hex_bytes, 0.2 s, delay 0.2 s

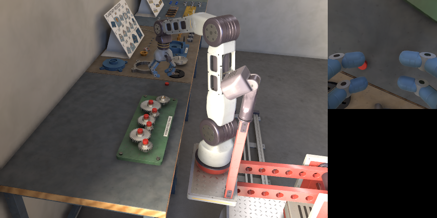R 17 738 1429, 0 100 -1, -93 -1 -37, 40, tips 19 -28 131, 18 28 131, -18 27 131, -18 -28 131. Base. Camera 826, 2 55 83, 100 -3 0

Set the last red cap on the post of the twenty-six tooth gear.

7327609417FE7FB816AF2800800800800800800800800800800800800800800800
